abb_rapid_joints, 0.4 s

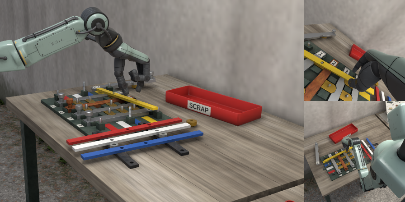R joints 20 10 101 8 -73 -13, 630 -144 70, 5 -1 -100, 99 -11 5, 12, tips 19 34 148, 21 79 149, 8 52 89, -14 49 79. Torso joints 745. Base. Camera -262 -1365 501, 59 75 -30, 78 -62 1
MoveAbsJ [19.5,10.1,101.5,8.4,-72.6,-12.7], vmax, fine, tool0;
g_MoveTo 12.1;
Set_thumb [19.1,34.1,148.2];
Set_index [20.8,78.7,149.5];
Set_middle [8.0,52.0,88.7];
Set_ring [-13.9,48.7,79.3];
Set_torso [744.9];
Set_base [0.0,0.0,0.0];

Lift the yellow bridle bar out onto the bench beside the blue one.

MoveAbsJ [13.6,8.6,102.2,5.3,-71.6,-7.9], vmax, fine, tool0;
g_MoveTo 12.2;
Set_thumb [19.3,34.4,148.2];
Set_index [20.7,77.9,149.4];
Set_middle [8.0,52.7,89.3];
Set_ring [-13.8,48.7,78.8];
Set_base [-0.1,0.0,0.0];
